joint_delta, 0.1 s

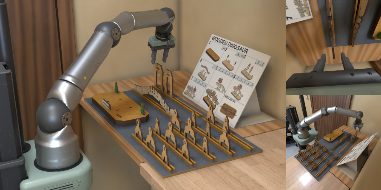R joints -36 52 -16 44 31 77 112, 633 415 155, 0 34 -94, -100 1 0, 44. Torso joints 513. Base. Camera -283 -1441 750, 38 86 -34, 91 -42 -3

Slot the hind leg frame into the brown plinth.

R498498501520500483493500 B500500500
